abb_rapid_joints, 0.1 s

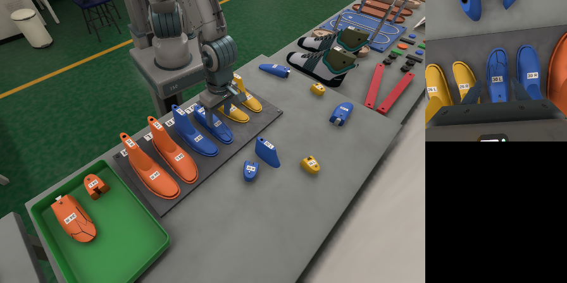R joints 24 22 20 125 -13 35 -3, 456 -48 56, 0 0 -100, 14 -99 0, 65. Torso joints 515. Base. Camera 830 -324 563, -49 33 -81, 57 82 -1
MoveAbsJ [24.2,21.5,20.0,125.0,-12.7,35.1,-3.1], vmax, fine, tool0;
g_MoveTo 64.8;
Set_torso [514.7];
Set_base [0.0,0.0,0.0];

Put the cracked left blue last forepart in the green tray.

MoveAbsJ [25.2,20.5,19.9,127.4,-12.5,33.9,-4.1], vmax, fine, tool0;
Set_base [0.1,0.0,0.0];
